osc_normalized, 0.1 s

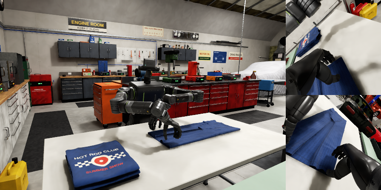R 596 -129 855, -1 0 -100, 0 100 0, 52, tips 15 13 124, 21 80 125, 4 80 125, -13 80 121, -27 83 109. L 405 -122 855, 0 1 -100, -2 100 1, 51, tips 15 -14 124, 21 -80 125, 4 -80 125, -13 -80 122, -28 -83 109. Base. Camera 1440 -761 1287, -88 45 -16, 46 89 1

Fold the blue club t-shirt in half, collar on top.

[0.002, 0.001, -0.021, 0.000, 0.000, 0.000, -0.08, 0.000, 0.000, 0.000, 0.000, 0.000, 0.000, 0.000, 0.000, 0.000, 0.000, 0.000, 0.000, 0.000, 0.000, 0.000, 0.001, -0.008, -0.026, -0.001, -0.001, -0.010, -0.07, 0.000, 0.000, 0.000, 0.000, 0.000, 0.000, 0.000, 0.000, 0.000, 0.000, 0.000, 0.000, 0.000, 0.000, 0.000, 0.000, 0.000, 0.000]
